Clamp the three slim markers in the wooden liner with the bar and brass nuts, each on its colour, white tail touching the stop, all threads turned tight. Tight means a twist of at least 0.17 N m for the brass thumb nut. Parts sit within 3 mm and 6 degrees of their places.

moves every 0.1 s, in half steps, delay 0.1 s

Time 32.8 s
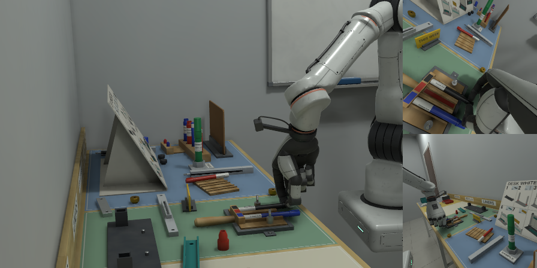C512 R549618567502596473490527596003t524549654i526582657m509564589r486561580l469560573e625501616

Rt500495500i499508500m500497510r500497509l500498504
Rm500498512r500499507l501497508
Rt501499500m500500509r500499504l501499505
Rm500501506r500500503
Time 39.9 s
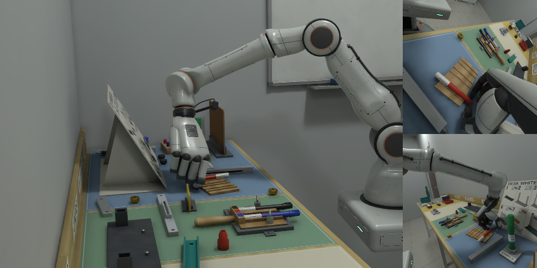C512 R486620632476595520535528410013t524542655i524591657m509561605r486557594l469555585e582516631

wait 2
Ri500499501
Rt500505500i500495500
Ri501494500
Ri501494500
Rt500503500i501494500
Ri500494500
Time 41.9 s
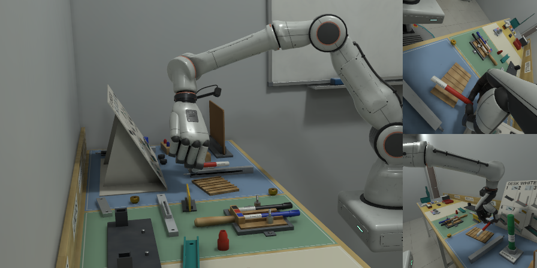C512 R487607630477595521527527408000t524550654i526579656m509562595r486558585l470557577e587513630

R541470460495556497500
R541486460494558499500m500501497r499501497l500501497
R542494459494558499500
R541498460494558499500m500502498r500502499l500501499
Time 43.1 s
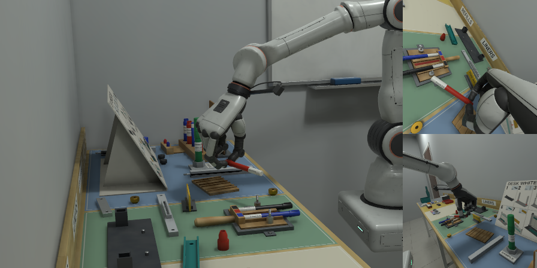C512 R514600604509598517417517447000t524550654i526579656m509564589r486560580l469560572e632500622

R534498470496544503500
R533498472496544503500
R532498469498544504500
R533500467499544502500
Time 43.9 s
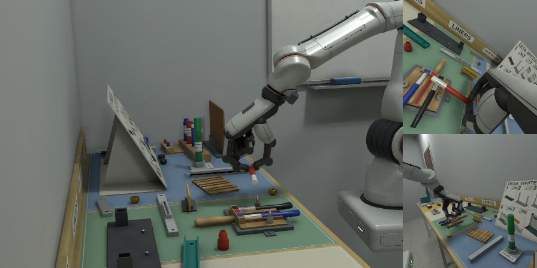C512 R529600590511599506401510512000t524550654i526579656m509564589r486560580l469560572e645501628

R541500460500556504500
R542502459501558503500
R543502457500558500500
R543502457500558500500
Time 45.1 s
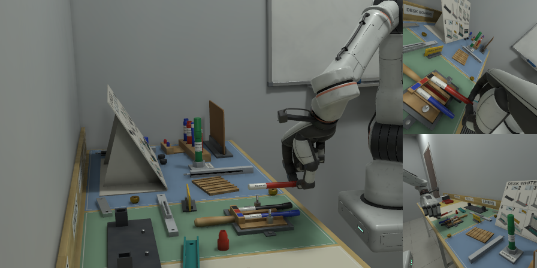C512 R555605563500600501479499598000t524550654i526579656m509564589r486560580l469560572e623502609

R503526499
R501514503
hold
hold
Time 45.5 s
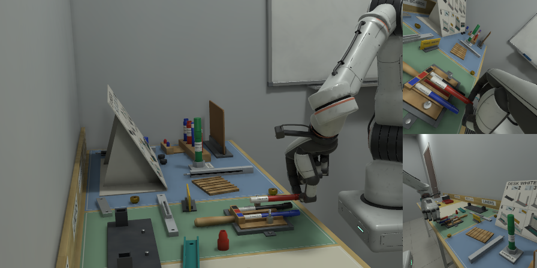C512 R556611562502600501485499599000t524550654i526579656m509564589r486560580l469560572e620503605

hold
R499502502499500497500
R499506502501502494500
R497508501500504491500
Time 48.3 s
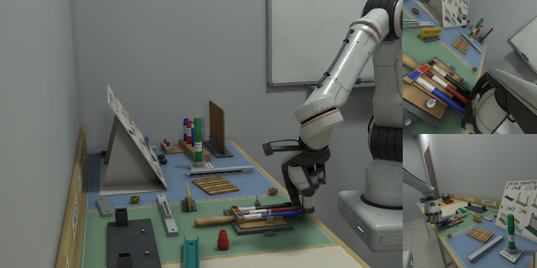C512 R556618562512599502488500599010t524544654i525586656m509563591r486560581l468560574e615505600

Rm499500508r500499504
R511500501m500501506r500500503l500500502
R522500500r500500503l500500503
R526502493t501502500m500500502r500500503
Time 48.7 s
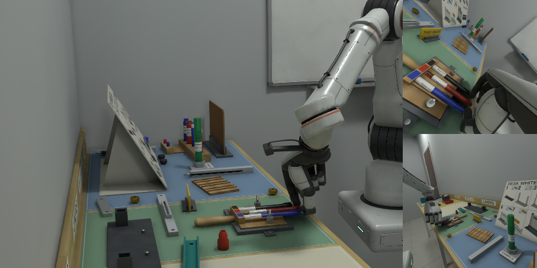C512 R556618562512599502488500599016t524539655i525591656m509562603r486558589l470556581e615505601

R521502486t500504500r500500503
R511502479l501500501
R501502476r500499502
R493502483
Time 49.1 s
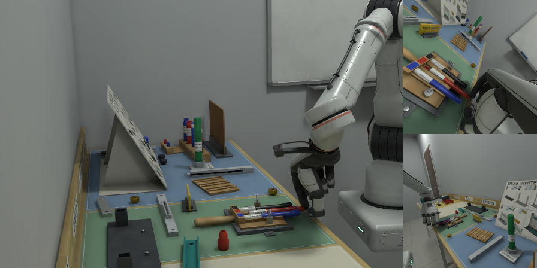C512 R561618559511599502488499599013t524542655i525591656m509562605r486558592l469556584e616505599

R488500494
R487500500
R488498501
R488498501
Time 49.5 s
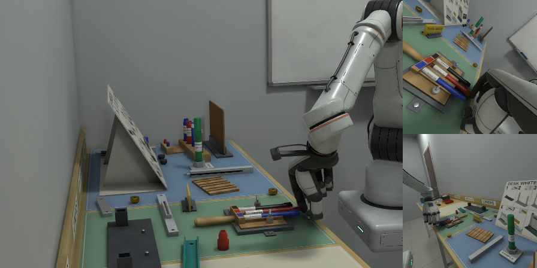C512 R558619556512599502488499599012t524543655i525591656m509562605r486557594l470556584e614506597

R488498501
R491498500
R494498499
R497500501
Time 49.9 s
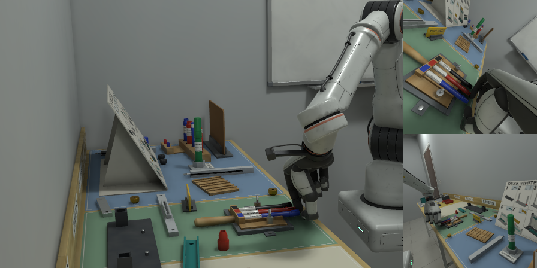C512 R556619556512599502488499599012t524543655i525591656m509562605r486557594l470556584e613506596

hold
hold
R504488502t500497500i500502501
R507472504t500492500i499509501
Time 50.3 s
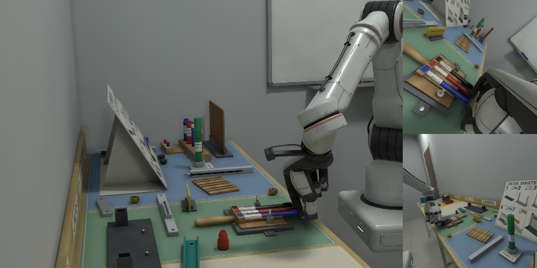C512 R556619556511599502488499599013t524543655i525591656m509562605r486557594l470556584e613507596

R502446505t498487505i497516505
R487426507499500502500t495486513i497517514
R451426515500498504500t497486518i498514519
R417434525499496506500t500485515i500509513
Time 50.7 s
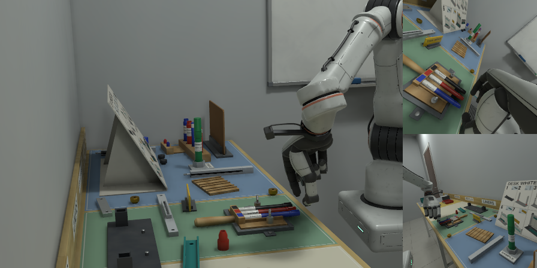C512 R554606557510599501487500599038t521527665i521610668m509562605r486557594l470556584e615505600

R394462531500496509500t502485508i500512506
R379482534500496513500t501481503i500517502
R373496536500494513500t501483501i500519501
R378498536498494512500t500481500i500518500
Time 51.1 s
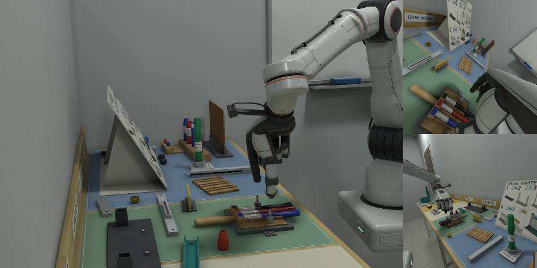C512 R529599563504600501484500599069t522505677i521629679m509562605r486557594l470556584e610506601

R378500536497494514500t500483498i501515498
R375500537499494515500
R378500536499494515500i500504499
R376498535496494516500
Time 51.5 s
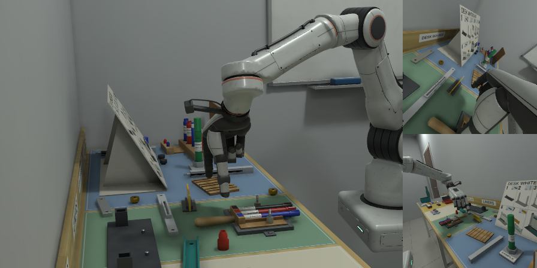C512 R502599570496600499480500598097t522486675i522647677m509562605r486557594l470556584e600510598

R375498537496494516500
R378498536497494514500
R375498537496494516500
R377498537496496516500
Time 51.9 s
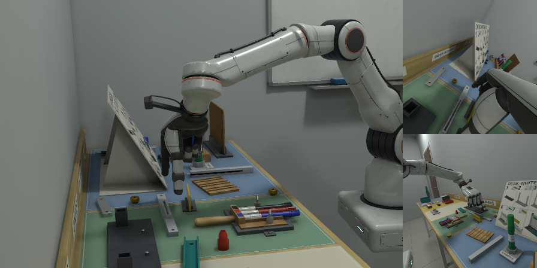C512 R474599577488599496475500597098t522486675i521648676m509562605r486557594l470556584e587517597

R378500536496496516500
R379504534496494516500
R383512534497494514500
R398522531497494514500
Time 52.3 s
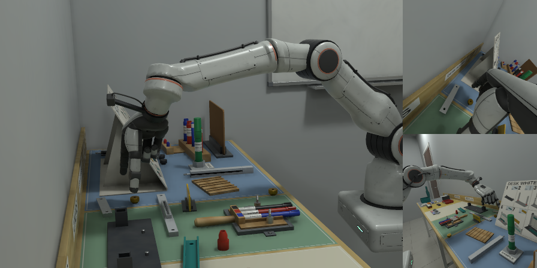C512 R446600584480598493472501596098t522486675i521648676m509562605r486557594l470556584e572529597

R431536520
R460544511498498508500
R482538504
R494526503
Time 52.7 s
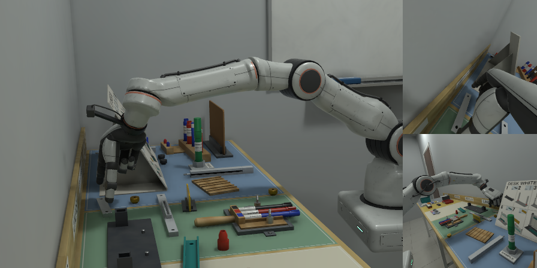C512 R433609588475597492469501595098t522486675i521648676m509562605r486557594l470556584e561542598

R501512503
hold
R502498501
hold
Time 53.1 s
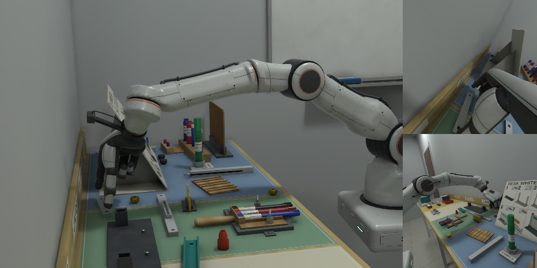C512 R432610588474596491469500595098t522486675i521648676m509562605r486557594l470556584e562541598

R502500501
R502502501
R502506501
R502510501499502502500
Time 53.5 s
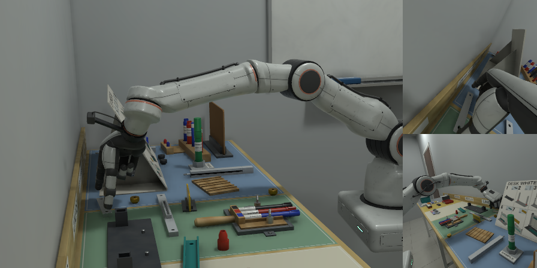C512 R432611588474596491470500595098t522486675i521648676m509562605r486557594l470556584e561542598

R501510503
R501508503
R502508501502500501500
R502508501
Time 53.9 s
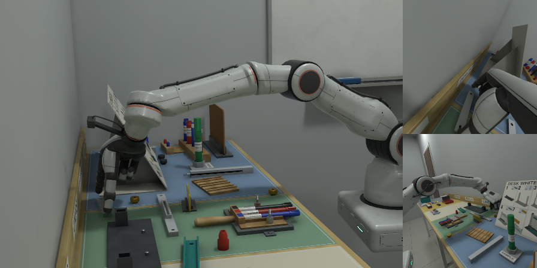C512 R432614588473596492470500595098t522486675i521648676m509562605r486557594l470556584e561542597

R502508501
R503508504
R504506502
R502504501
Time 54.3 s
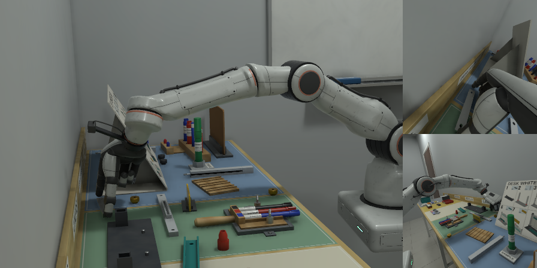C512 R432616588473596492470499596098t522486675i521648676m509562605r486557594l470556584e561542597

R502502501
R501504503
R501502503
R502502501
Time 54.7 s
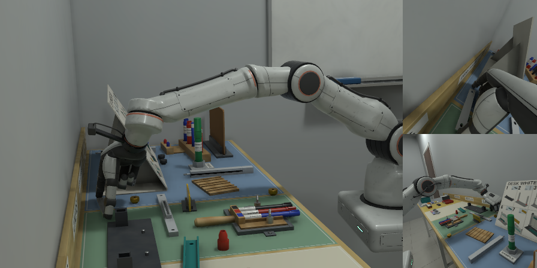C512 R432617588473596492470499595098t522486675i521648676m509562605r486557594l470556584e561542597

R502502501
R504504502
R503504504
R502498501t499500500
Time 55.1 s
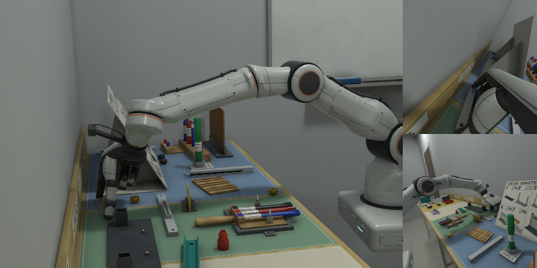C512 R432618588473596492470500595098t523485675i521648676m509562605r486557594l470556584e561542597

hold
hold
Rt499500500
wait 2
Rt499509502i500496501
Rt500510502
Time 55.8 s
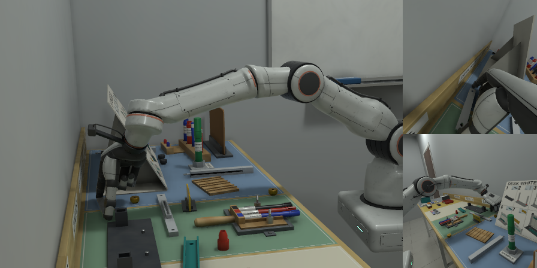C512 R432618588473596492470500596098t522485675i521648676m509562605r486557594l470556584e561542597

R501498503i500497501
Rt500507501i500494501
Rt500506500i500493500
Ri500496500
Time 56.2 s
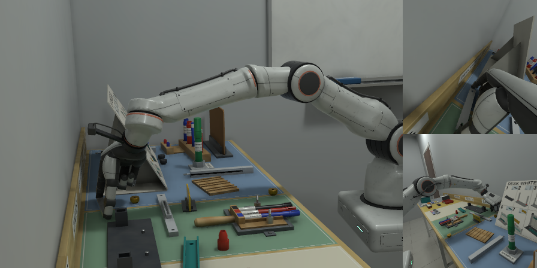C512 R432617588473596491470500595089t522492676i521642678m509562605r486557594l470556584e561542597

Rt499503501
Rt499509502i500494502m500500498r500501498l500500498
Rt499515503i500487503m500499495r500500496l500500496
Rt499518503i500485503r500500496l501501496
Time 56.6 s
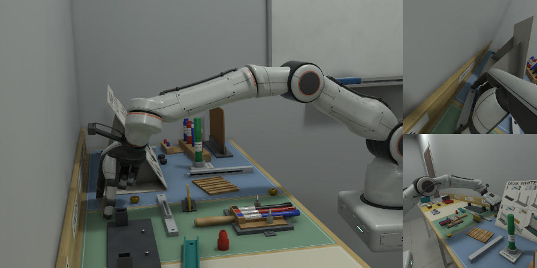C512 R432617588473596491470500595087t522492676i521639678m509562605r486557593l470556584e561542597

R503498504t500518502m500500495r500500496l501501496
R503488504m500500495r500500496l501501497
R504472502r500501496l500501497
R507444499t500515502i501484503m500500496r500501496l500501497
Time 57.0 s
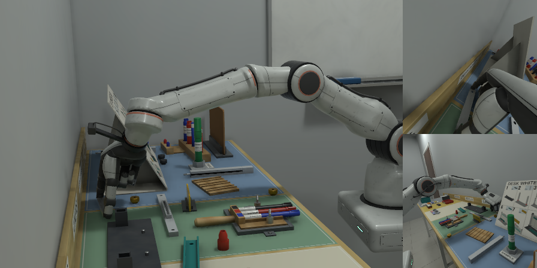C512 R432617588473596492470500596084t522495677i521639679m509561598r486557588l470557579e561542597

R520426497500502500500m500500496r500501496l500501497
R549424487m500500496r500501496l500501497
R579438478500502500500i500485502m500501496r499501497l500501497
R602458472500504500500
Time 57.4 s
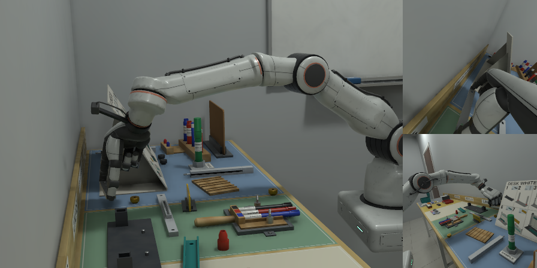C512 R437603587473596492471500596084t521495677i522638679m509561593r486558583l469558575e566535598

R613478469501506498500m500502498r499502498
R617490466501506498500
R620492465
R618494469500504496500
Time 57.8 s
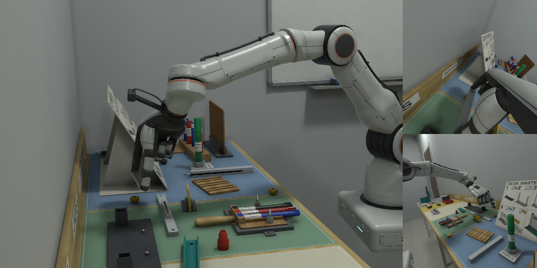C512 R461597579472596493475499597085t521494677i521638679m509563589r485560580l469559573e584518598

R619494467500506496500
R619494467500506496500
R617492466500506496500
R617492466
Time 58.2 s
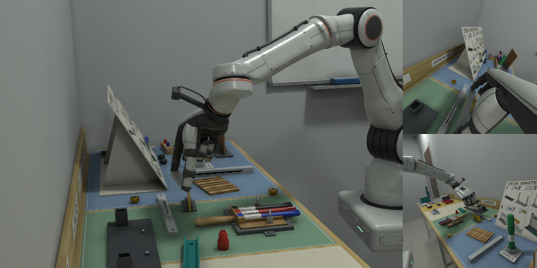C512 R486595572471596494478499598085t521494677i521638679m509563589r485560580l469559573e600509601

R619494467499504497500
R619494467499506497500
R613496469
R603502470500504496500
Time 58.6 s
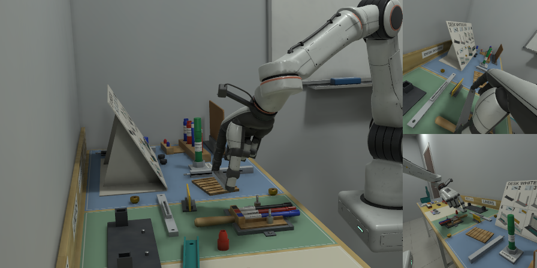C512 R512594564471596495482499598085t521494677i521638679m509563589r485560580l469559573e614504605

R589512476
R560528484500502496500
R531534492
R513530496499502497500
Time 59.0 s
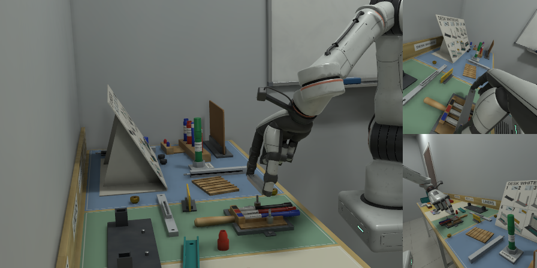C512 R532598559472596496484499599085t521494677i521638679m509563589r485560580l469559573e620503606

R504520500
R501508503t501516502r500501499
hold
hold
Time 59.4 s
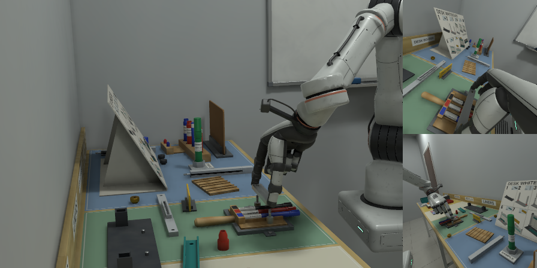C512 R533602559472596496485499599085t521494677i521638679m509563589r485560580l469559573e619503605

hold
R500502500497500501500
R500508500
R502510501496500503500
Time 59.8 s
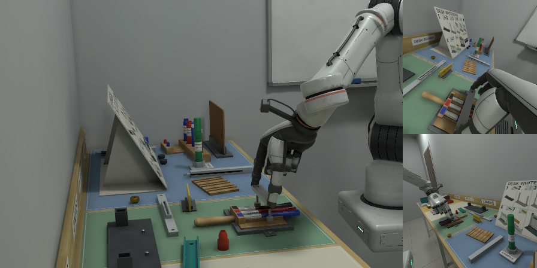C512 R532602558472596495484501599085t522494677i521638679m509563589r486561580l469559573e619503606

R502510501495500504500
R501508503
R501508503498500504500
R500510500
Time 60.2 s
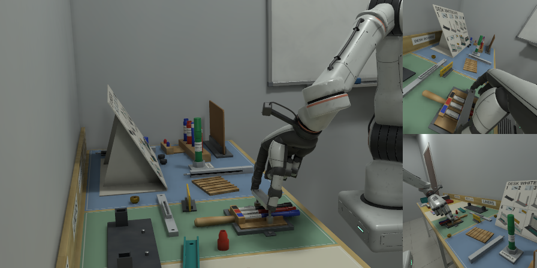C512 R532605558470595493484502599085t522494677i521638679m509563589r486561580l469559573e620503606

R502510501
R501510503
R501508503
R501508503
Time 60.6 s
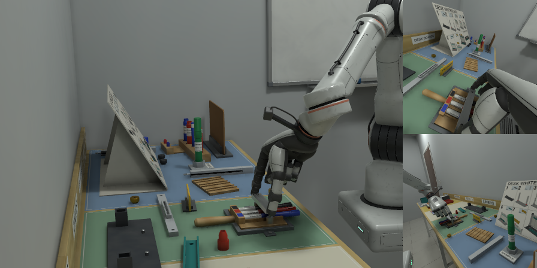C512 R532607558469595493485502599085t522494677i521638679m509563589r486561580l469559573e619503605

R502510501
R500510500
R499506502
R501506503
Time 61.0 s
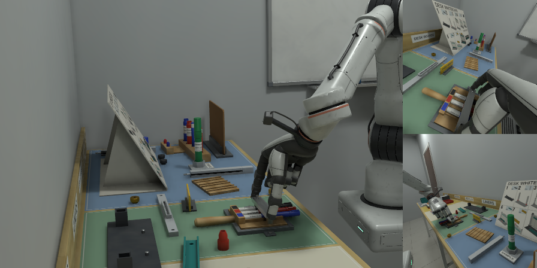C512 R532610558469595493485502599085t522494677i521638679m509563589r486561580l469559573e619503604

R501498503
hold
hold
hold
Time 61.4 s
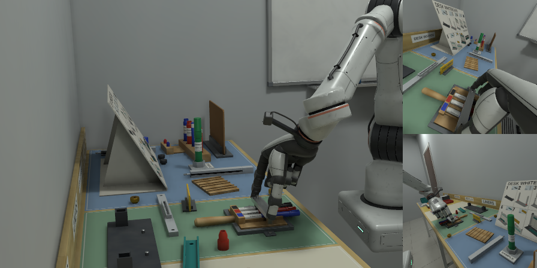C512 R532610558469595493485502599085t522494677i521638679m509563589r486561580l469559573e618503604

hold
hold
R502492501
R502484501
R501480503
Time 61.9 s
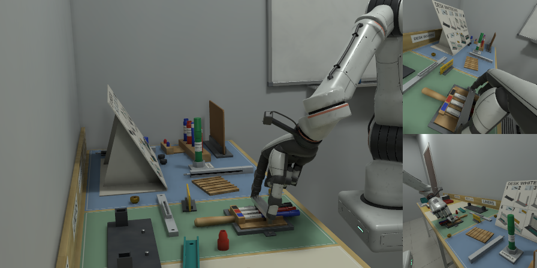C512 R532609558469595493485502599085t522494677i521638679m509563589r486561580l469559573e619503605

R501482503
R499482502
R500482500
hold
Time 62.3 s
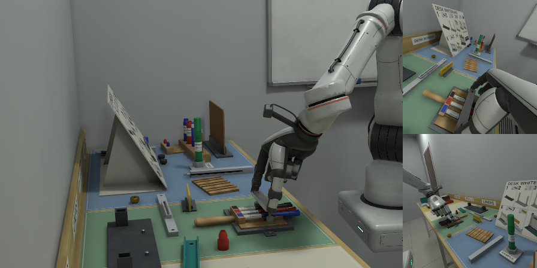C512 R532605558469595493484502599085t522494677i521638679m509563589r486561580l469559573e620503606

R501496503
R501498503
hold
hold
R501504503502498496500
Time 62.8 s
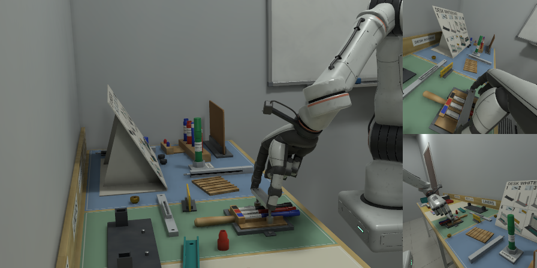C512 R532604558469595493485502599085t522494677i521638679m509563589r486561580l469559573e620503606

R499508502505498496500
R499510502504498497500t502516502i500485502
R499510502
R501510503
